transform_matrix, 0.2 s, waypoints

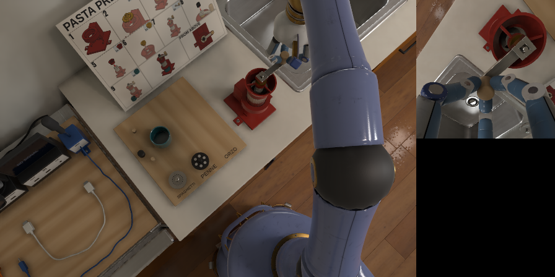R 485 -240 1129, 0 -1 -100, 95 30 0, 15, tips 0 -15 146, 13 7 146, -14 8 146. Base. Camera 258 127 1759, 26 -15 -96, -59 -81 -3
matrix: -0.299 0.954 -0.002 0.485 0.954 0.299 -0.007 -0.240 -0.006 -0.004 -1.000 1.129; gripper: 0.015; thumb: 0.000 -0.015 0.146; index: 0.013 0.007 0.146; middle: -0.014 0.008 0.146
base: 0.000 0.000 0.000

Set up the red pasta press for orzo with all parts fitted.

matrix: -0.299 0.954 -0.001 0.485 0.954 0.299 -0.006 -0.240 -0.006 -0.003 -1.000 1.125; gripper: 0.017; thumb: 0.000 0.008 0.132; index: -0.015 -0.009 0.124; middle: 0.015 -0.010 0.123
